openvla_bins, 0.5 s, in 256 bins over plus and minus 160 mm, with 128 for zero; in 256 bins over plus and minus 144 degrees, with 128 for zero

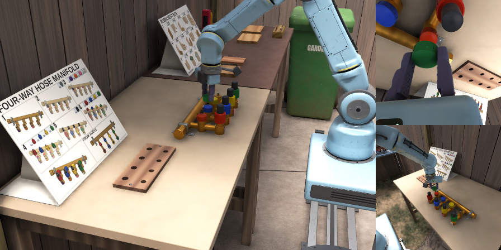R 76 -95 1411, 0 90 43, 46 39 -80, 33. Camera 662, 0 -90 -44

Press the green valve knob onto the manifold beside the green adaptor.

150 89 214 128 128 128 79
